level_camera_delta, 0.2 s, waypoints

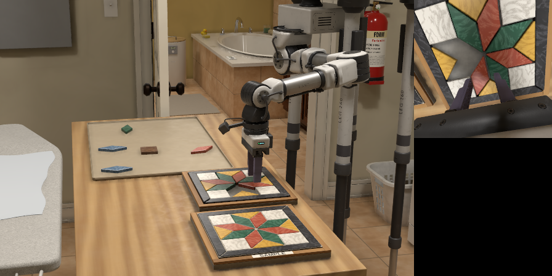R 129 606 1630, 0 100 -1, -20 1 98, 44. Base. Camera 655, 0 29 96, 100 0 0

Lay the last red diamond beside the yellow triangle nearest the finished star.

R486480532500498500505
